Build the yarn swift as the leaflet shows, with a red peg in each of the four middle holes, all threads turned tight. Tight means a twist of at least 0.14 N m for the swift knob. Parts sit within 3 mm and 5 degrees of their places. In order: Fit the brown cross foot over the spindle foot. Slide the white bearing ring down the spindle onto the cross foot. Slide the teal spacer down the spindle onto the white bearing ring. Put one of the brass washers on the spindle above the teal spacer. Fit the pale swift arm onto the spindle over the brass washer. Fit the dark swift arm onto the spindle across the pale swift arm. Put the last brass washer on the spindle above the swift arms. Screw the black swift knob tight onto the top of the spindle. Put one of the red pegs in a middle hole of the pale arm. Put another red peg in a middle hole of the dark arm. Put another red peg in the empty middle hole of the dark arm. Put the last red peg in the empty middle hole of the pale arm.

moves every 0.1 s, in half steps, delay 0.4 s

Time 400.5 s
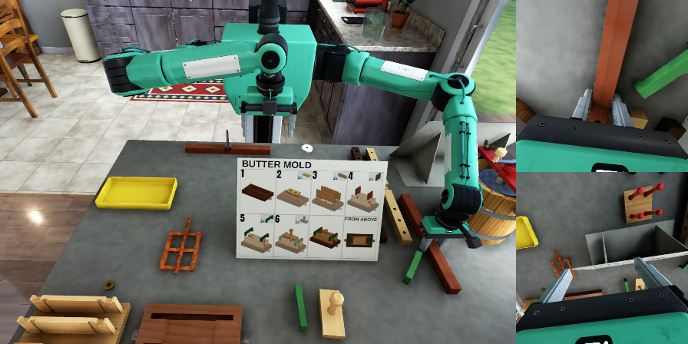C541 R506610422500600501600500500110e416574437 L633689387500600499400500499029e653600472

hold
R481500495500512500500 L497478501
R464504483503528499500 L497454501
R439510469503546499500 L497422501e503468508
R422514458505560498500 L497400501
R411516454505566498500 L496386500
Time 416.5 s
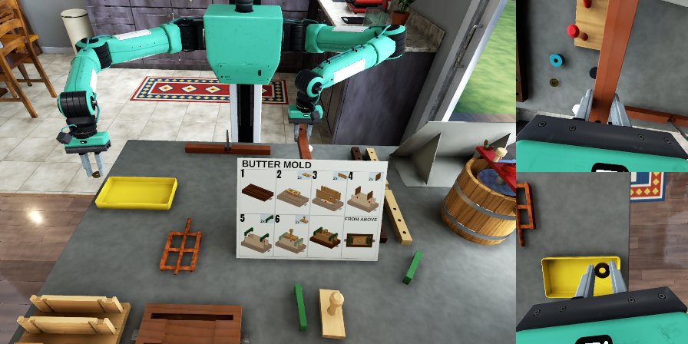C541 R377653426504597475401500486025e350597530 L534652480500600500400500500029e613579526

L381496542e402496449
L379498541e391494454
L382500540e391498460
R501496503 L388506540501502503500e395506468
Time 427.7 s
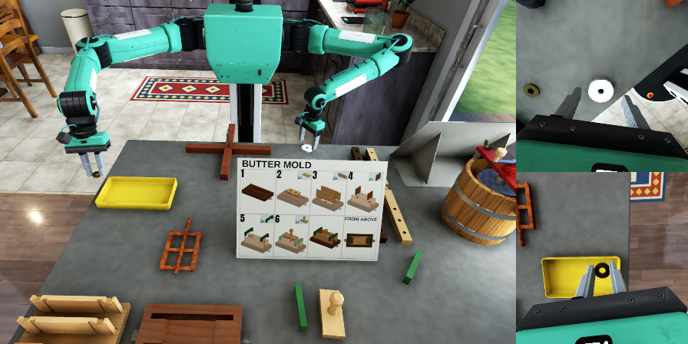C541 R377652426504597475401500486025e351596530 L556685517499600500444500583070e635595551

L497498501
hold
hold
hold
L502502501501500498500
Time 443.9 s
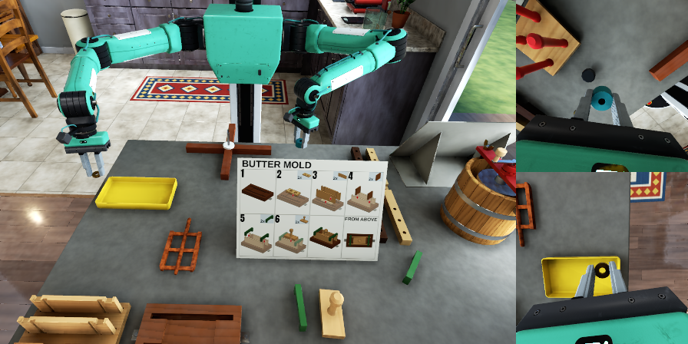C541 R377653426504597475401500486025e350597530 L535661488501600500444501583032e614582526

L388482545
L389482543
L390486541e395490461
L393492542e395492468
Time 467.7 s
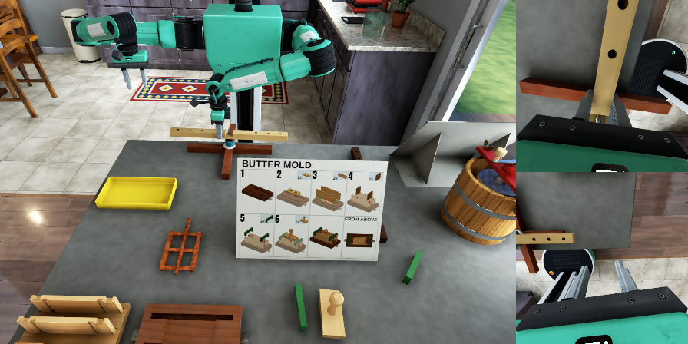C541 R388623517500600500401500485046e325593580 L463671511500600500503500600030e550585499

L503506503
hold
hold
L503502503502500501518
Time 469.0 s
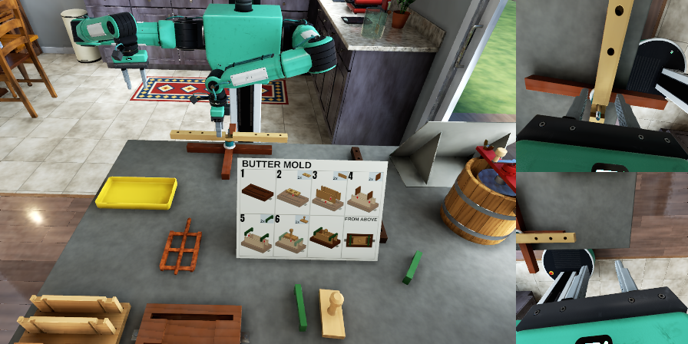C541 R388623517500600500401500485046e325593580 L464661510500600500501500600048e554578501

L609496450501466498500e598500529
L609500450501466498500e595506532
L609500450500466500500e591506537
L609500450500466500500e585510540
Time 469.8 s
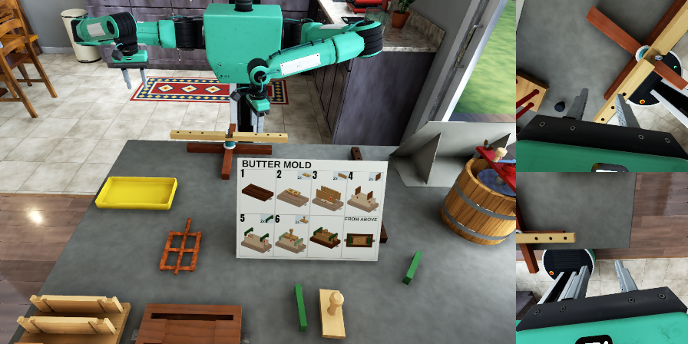C541 R388623517500600500401500486046e325593580 L506650490499600500457500590048e596574515

L609500452501466498500
L609500450501466498500
L607500451498466499500e533510530
L609500450499466497500e530506529
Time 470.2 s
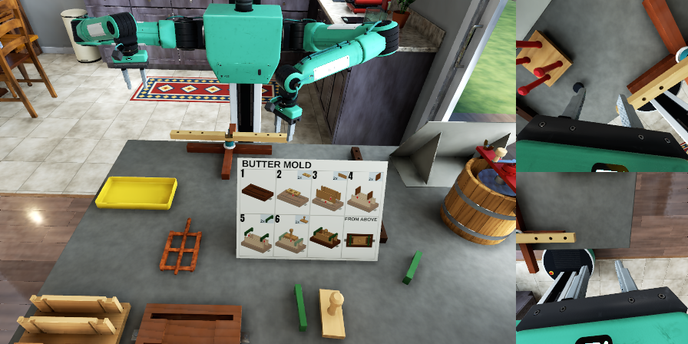C541 R388623517500600500401500485046e325593580 L530650479499600501435499576056e611576525

L609498452501466498500e522508521
L607500451500466500500e516510515
L608500449498466499500e513510511
L609502450499466497500e507510505
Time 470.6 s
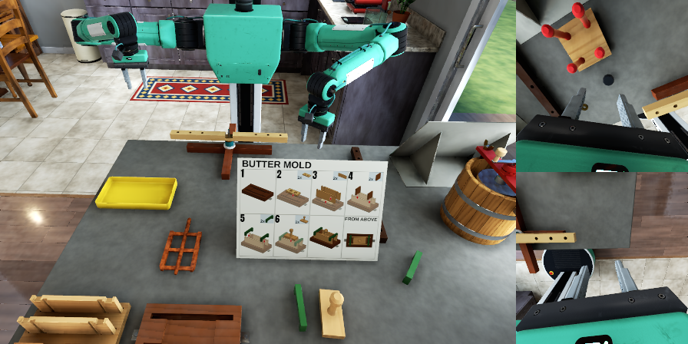C541 R388623517500600500401500485046e325593580 L554650467499600501417499556056e620579533

L607514451499466497500e503518499
L601530455499468497500e497524490
L583558463498474499500e492530482
L562584473498480499500e489538479
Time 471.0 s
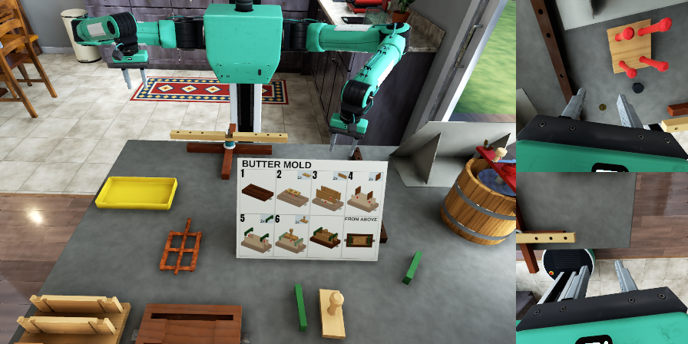C541 R388623517500600500401500485046e325593580 L578650456499600501405499532056e624581536

L536598484e487544478
L515600495498496499500e487546478
L502580501e488534482
L499552502
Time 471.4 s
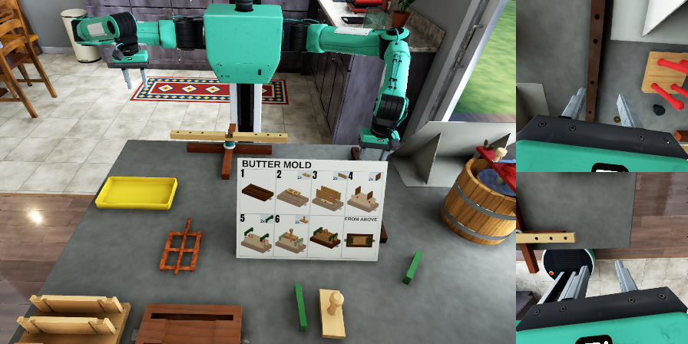C541 R388623517500600500401500485046e325593580 L599660447499600501401499510056e623588534

L497524503
hold
hold
hold
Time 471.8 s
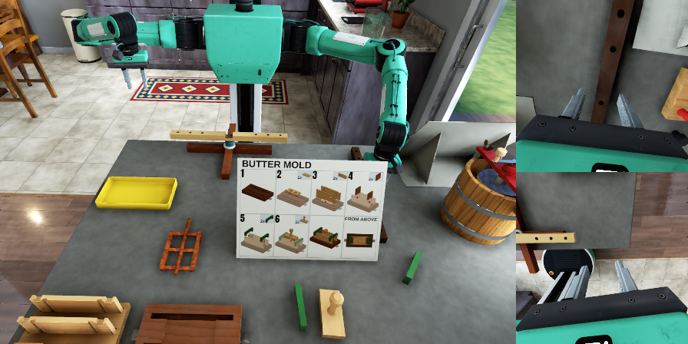C541 R389623517500600500401500485046e325593580 L603680445499600501400499506056e621595531

hold
hold
L497498501
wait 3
L496512499501500498500
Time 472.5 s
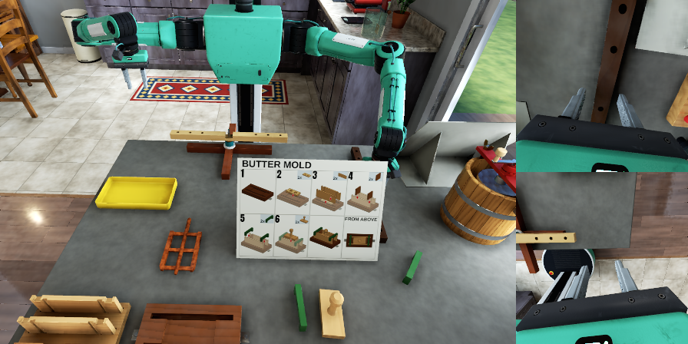C541 R388623517500600500401500485046e325593580 L602682445499600500400499506056e621595531

L493526495
L495532496
L500530500498502499460
L501520503498502499460
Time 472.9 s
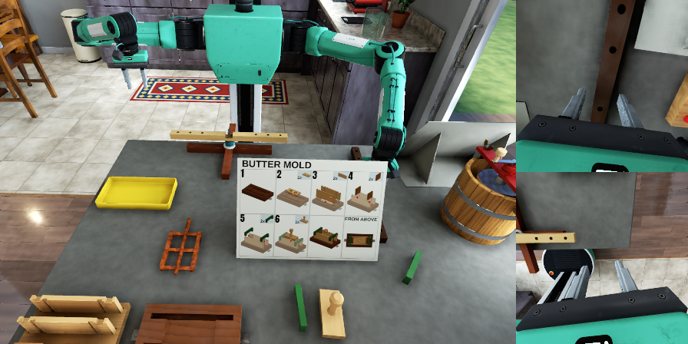C541 R388623517500600500401500485046e325593580 L602683445500600500400500506056e621596530

L499504502500500500460
L499500502500500500490
L499500502500500500490
L499500502500500500490
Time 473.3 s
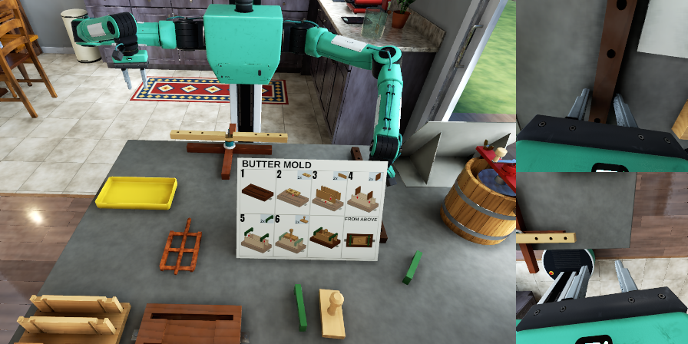C541 R389623517500600500401500485046e325593580 L601689444500600500400500507030e619599529

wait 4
L499478502
L499452502
L502418501e505460508
L502392501
L499378502
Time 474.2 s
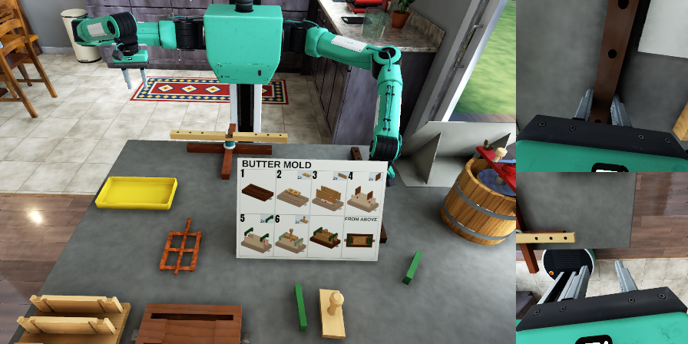C541 R388623517500600500401500485046e325593580 L601689444500600500400500507030e619599529

L497376501
L500376500e498454506
L500376500e494450504
L499376502e490450503
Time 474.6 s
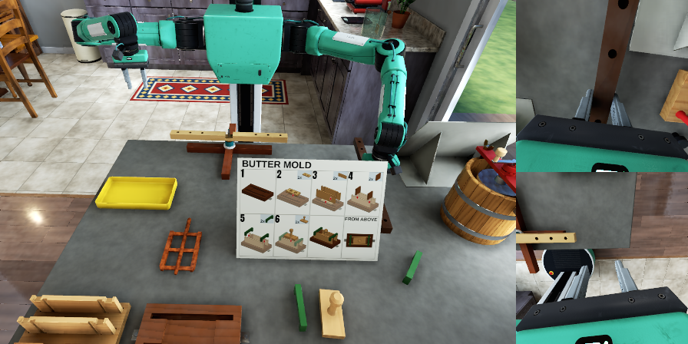C541 R388623517500600500401500485046e325593580 L601670444500600500400500507030e622589532

L497376503
L487376506
L472382513500498500500
L443404525e486456503
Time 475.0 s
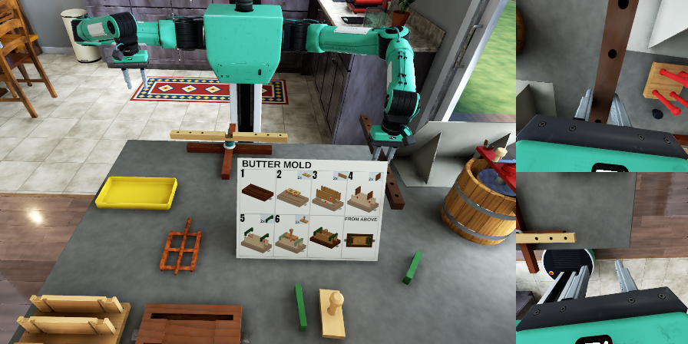C541 R389623517500600500401500485046e325593580 L601643444500600500400500507030e622579535

L416426538e487458506
L400454547500500500500e490472503
L393480549e490482498
L388492551e486484492
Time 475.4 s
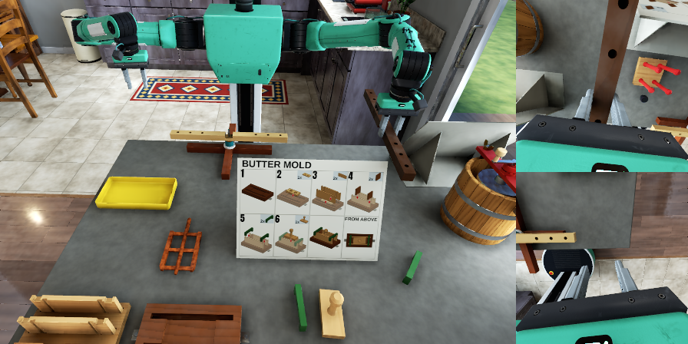C541 R389623517500600500401500485046e325593580 L596617446500600500400500506030e620569536

L388498551501500503500e480486486
L388498551e475484482
L387498553e471482480
L387498553502500501500e463480475
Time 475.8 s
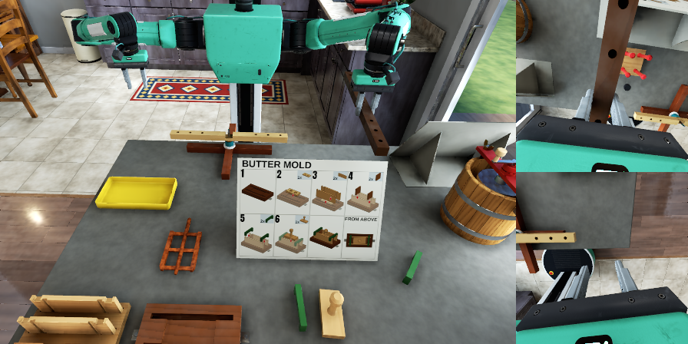C541 R388623517500600500401500485046e325593580 L574609456501600499400501506030e618564537

L385498552502498501500e456478470
L386498550e450478468
L387500553501500503500e446476468
L389500554e441476469
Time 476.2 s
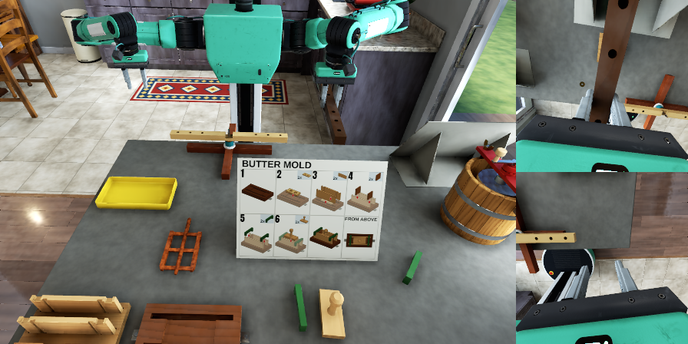C541 R388623517500600500401500485046e325593580 L549609467501600500400501505030e612559533

L387498553e433476468
L388498551501500503500e427478467
L387498553e422478470
L387498553e415478471
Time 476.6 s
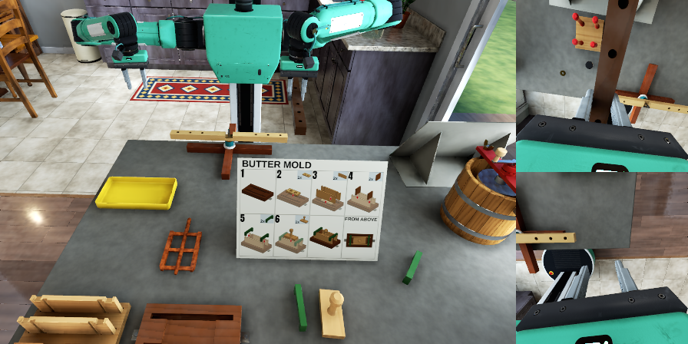C541 R388623517500600500401500485046e325593580 L524609478501600500400501504030e601553527

L389504554499500502500e410482472
L395520549e412490472
L405542547501500503500e413504470
L426572536e428520470
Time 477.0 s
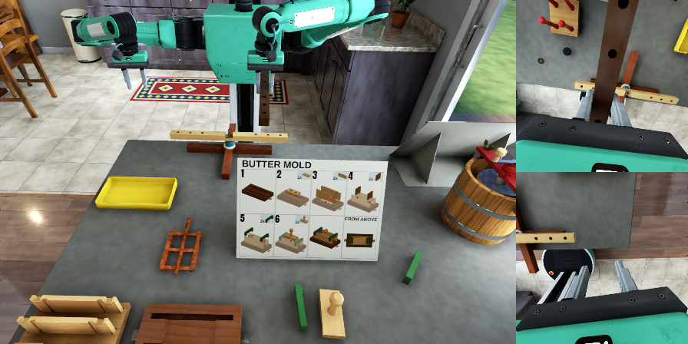C541 R388623517500600500401500485046e325593580 L499609489501600500400501503030e583548521

L449600525e442536467
L475614514e462550466
L495616507e476556467
L502616505e480558469
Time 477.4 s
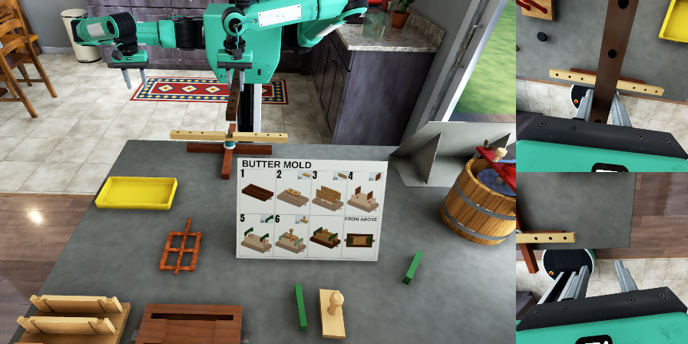C541 R388623517500600500401500485046e325593580 L477616499501600499400501502030e565547515

L503606503e480554473
L501582503e482544480
L501556503e486534486
L503526503e494518493
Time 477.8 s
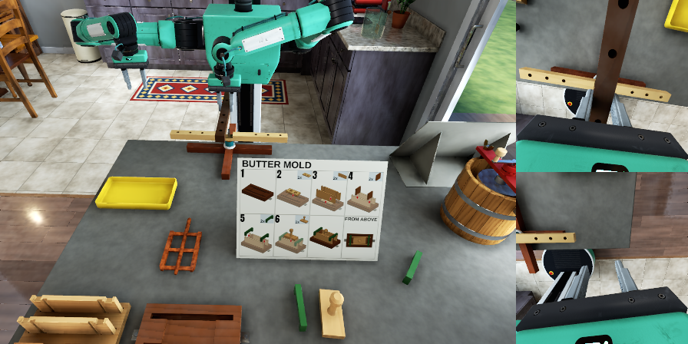C541 R388623517500600500401500485046e325593580 L471642501500600499400500502030e558558508

hold
hold
hold
hold
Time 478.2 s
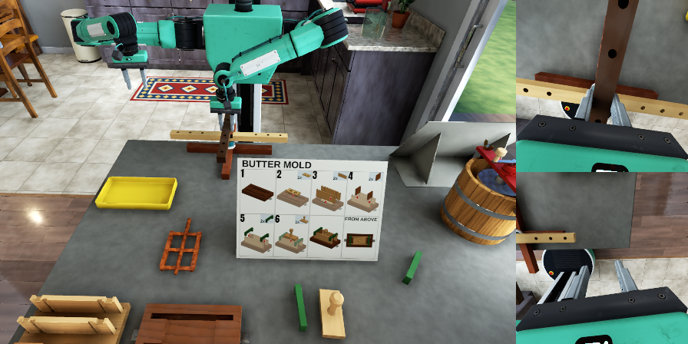C541 R388623517500600500401500485046e325593580 L471659501500600500400500502030e555565505

hold
L504498501
hold
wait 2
L503498503
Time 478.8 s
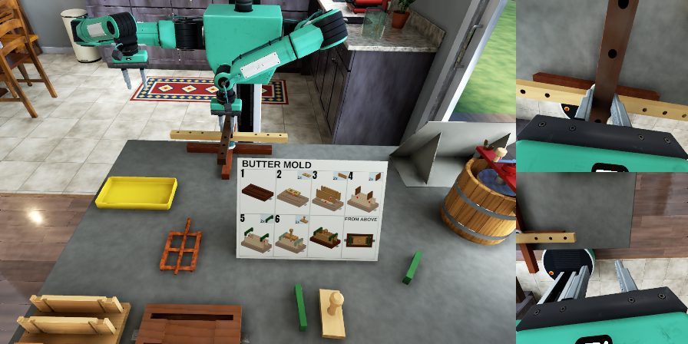C541 R388623517500600500401500485046e325593580 L472659501500600500400500502030e556565505

L505502504
L505504504
L503506503
L501508503
L501508503
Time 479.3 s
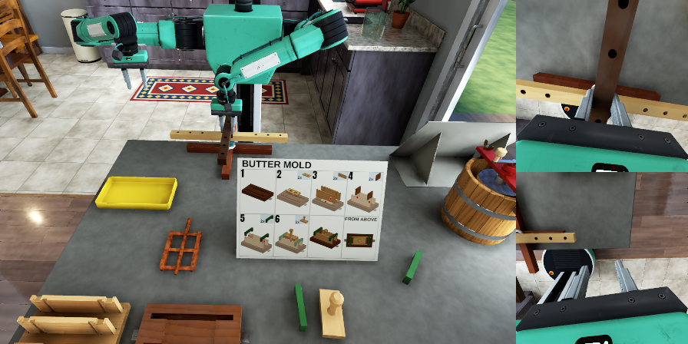C541 R388623517500600500401500485046e325593580 L472660501500600500400500502030e556565505

L503506503
L503506503
L501508503
L501508503
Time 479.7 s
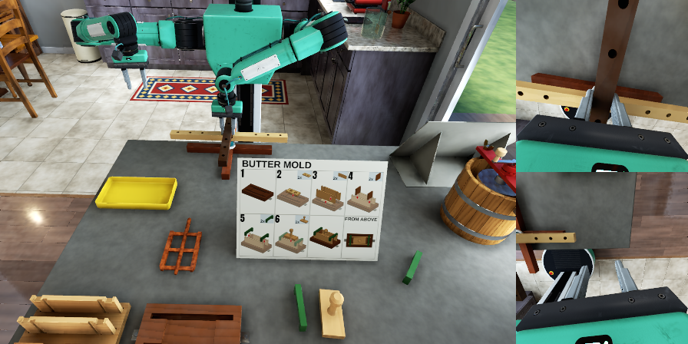C541 R388623517500600500401500485046e325593580 L472662501500600500400500502030e556566504

L501508503
L501508503
L501506503502500501500
L504506501
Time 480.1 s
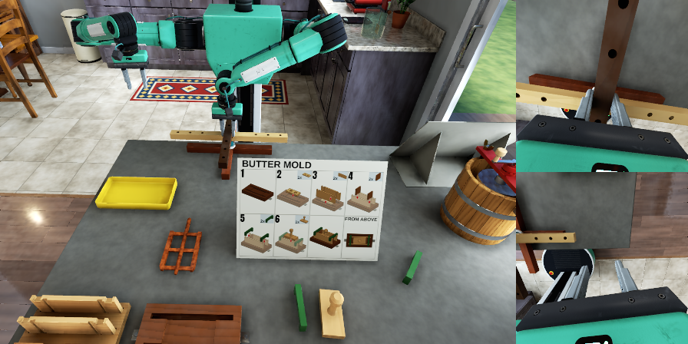C541 R388623517500600500401500485046e325593580 L472664501500600499400500502030e555567504

L504508501
L501508503
L501508503
L503508503
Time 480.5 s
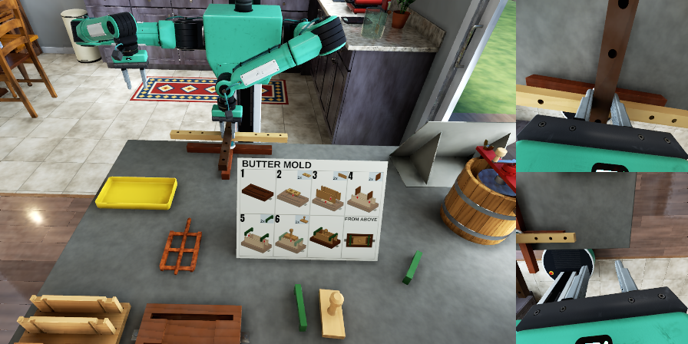C541 R388623517500600500401500485046e325593580 L472666501500600500400500502030e555569503

L503506503
L503510503
L503514503
L504490501
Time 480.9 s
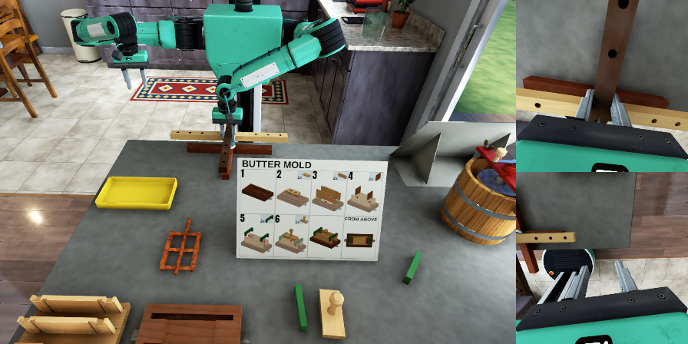C541 R388623517500600500401500485046e325593580 L472668501500600500400500502030e555570503

L503482503
hold
hold
hold
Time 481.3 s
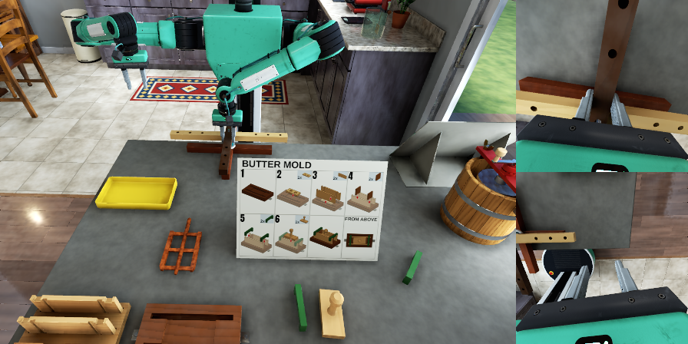C541 R388624517500600500401500485046e325593580 L472670501500600500400500502030e554571503

hold
L503500503
L503502503498502499500
L503506503
L503512503
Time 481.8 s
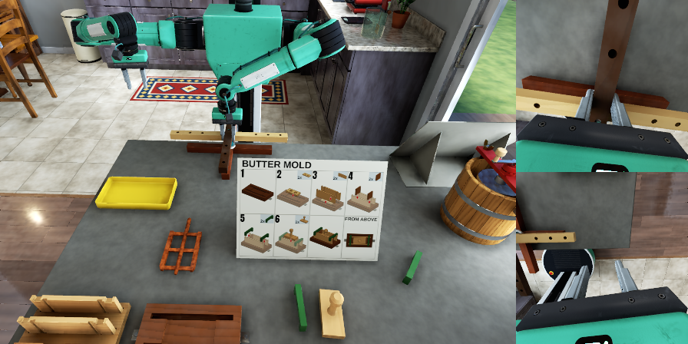C541 R388623517500600500401500485046e325593580 L472669501500600500400500502030e555571503

L503514503
L503508503
L505508504
L503508503
L503508503
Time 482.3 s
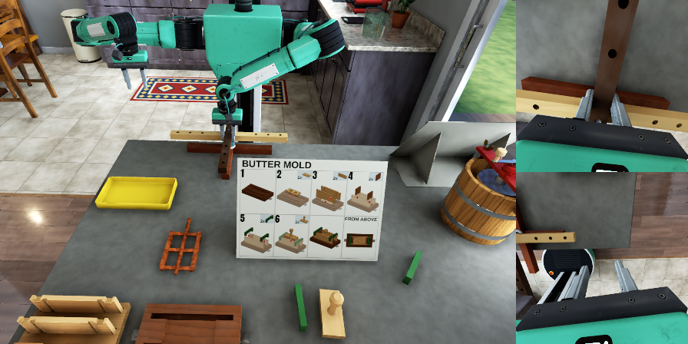C541 R388623517500600500401500485046e325593580 L472670501500600500400500503030e554572503

L503508503
L503506503
hold
hold
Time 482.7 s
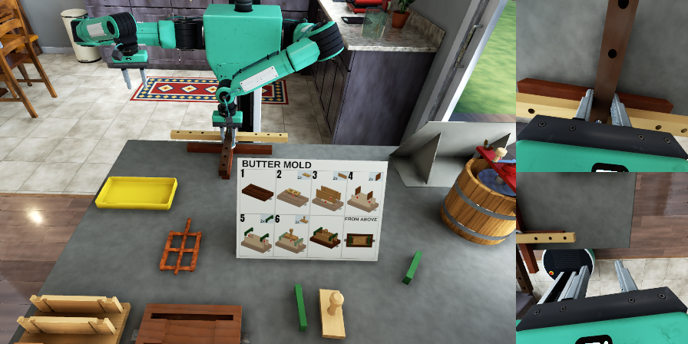C541 R388623517500600500401500485046e325593580 L472673501500600499400500503030e553573502

L503504503498500499518
L503498503
L501480503
L504456500e510474508
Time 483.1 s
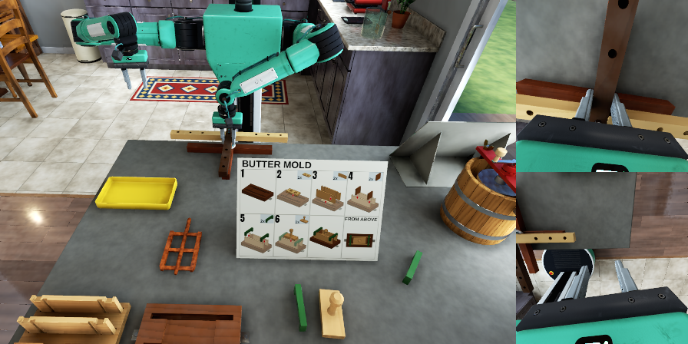C541 R388623517500600500401500485046e325593580 L472673501500600500400500503030e553574502

L522434500499502502500e531460514
L544422498499506502500e557458520
L579446494500510500500e584474522
L609482491500512500500e604492525
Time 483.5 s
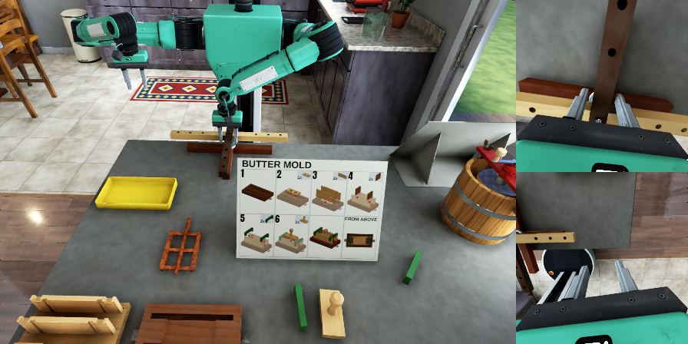C541 R388623517500600500401500485046e325593580 L473669501501600499400501503048e554571503

L622502489500512500500e611504530
L626510491501514498503e613510535
L623512492501514498500e608514542
L623514492500514500500e607518550
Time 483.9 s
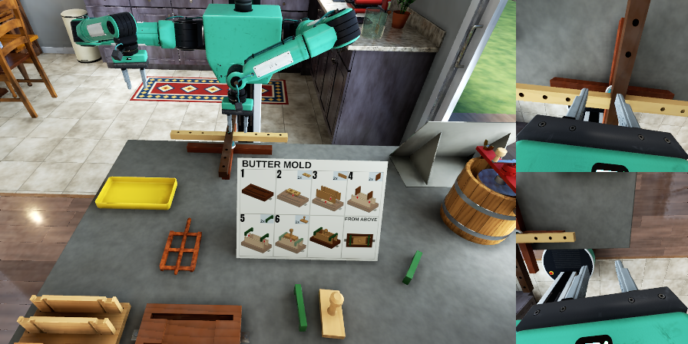C541 R388623517500600500401500485046e325593580 L488658500500600499400500510048e572564508

L623514492500514500500e602520557
L623514492501514498500e603530561
L625514493499514497500e604552568
L626514491499512497500
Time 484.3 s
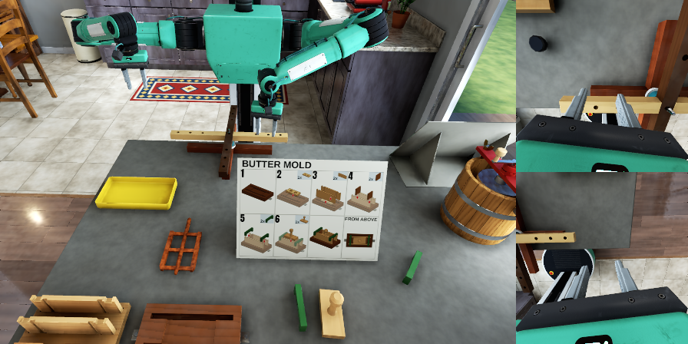C541 R388623517500600500401500486046e325593580 L516661498500600499402500521051e598567518

L624514490500512500500e585556580
L621516491500514500500e575554583
L619526492499514497500
L611536491499512497500e549546568
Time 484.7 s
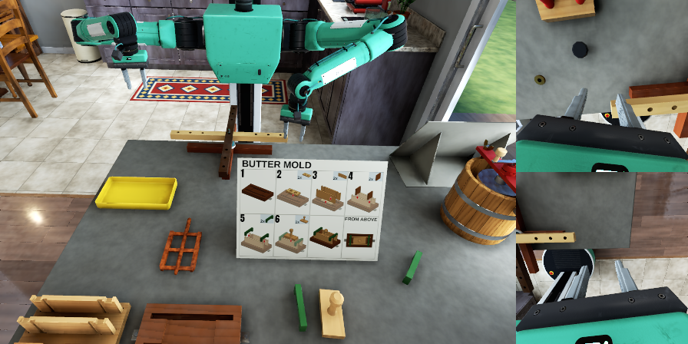C541 R388623517500600500401500486046e325593580 L543664496500600499405500531051e621576535

L593560493499510497500e534552550
L568576496499508497500e514538520
L539570498
L515550499
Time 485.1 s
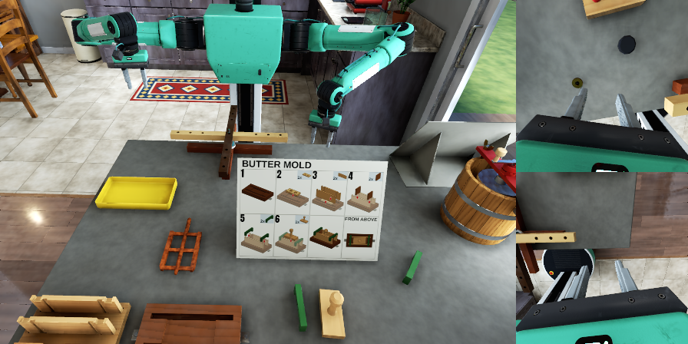C541 R388623517500600500401500485046e325593580 L569670494499600500409499541051e636587553

L502526501500500500500
hold
hold
hold
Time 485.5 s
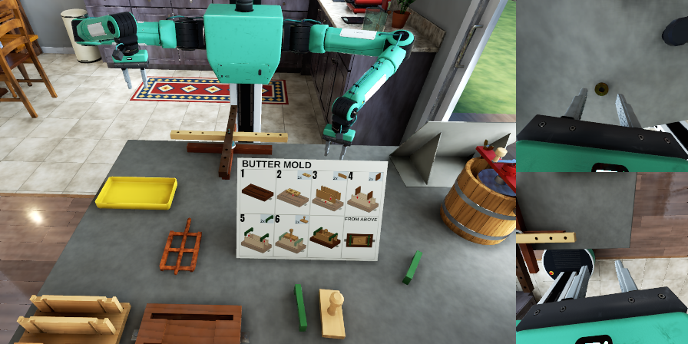C541 R389623517500600500401500485046e325593580 L579685493500600500410500544051e638594556

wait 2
L499498502
hold
L499498502
hold
L499498502
hold
L499502502
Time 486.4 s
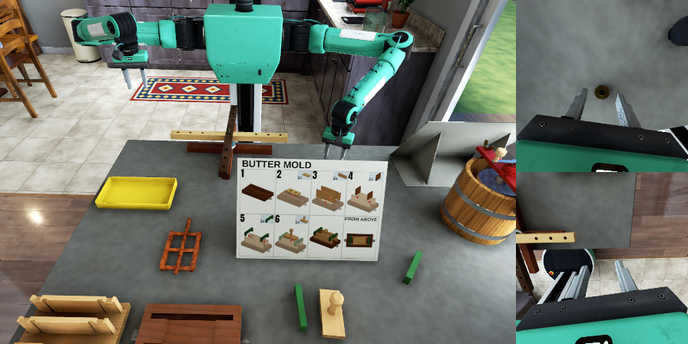C541 R388623517500600500401500485046e325593580 L579686493500600500410500544051e638594555

L499506504
L500510504
L501510503
L499508502
L499506502
L499508502
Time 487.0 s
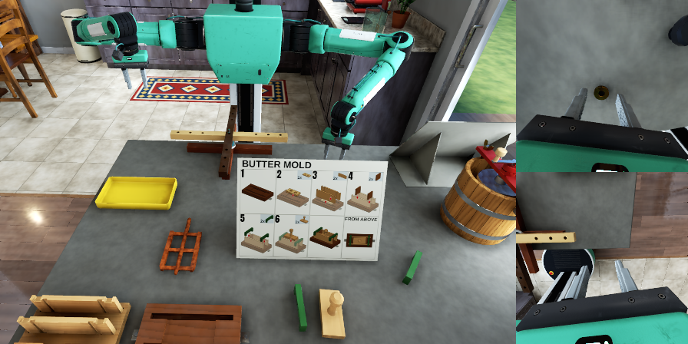C541 R388623517500600500401500485046e325593580 L578687493500600500410500544051e637594555

L499508502
L502508501e499516497
L502508501e499516497
L501508503e499510497
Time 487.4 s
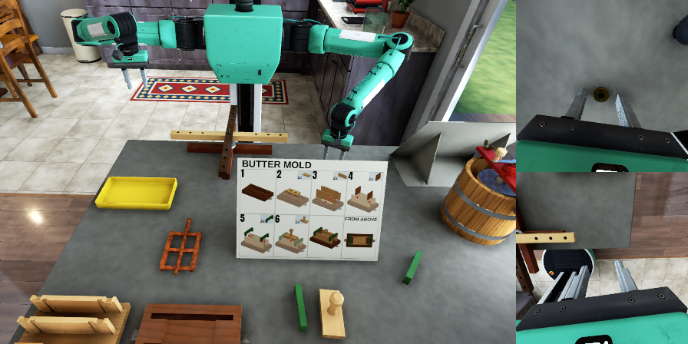C541 R388623517500600500401500485046e325593580 L578689493500600500410500544051e637595554

L501498503e497498497
hold
L500498500
hold
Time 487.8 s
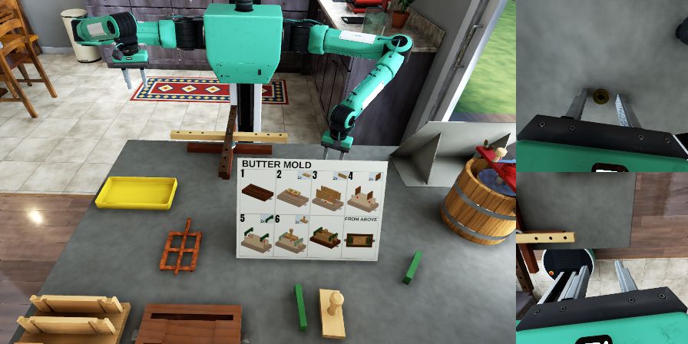C541 R388623517500600500401500485046e325593580 L578690493500600500410500544051e637597554

hold
hold
L499498502501500498487
L499496502501500498460
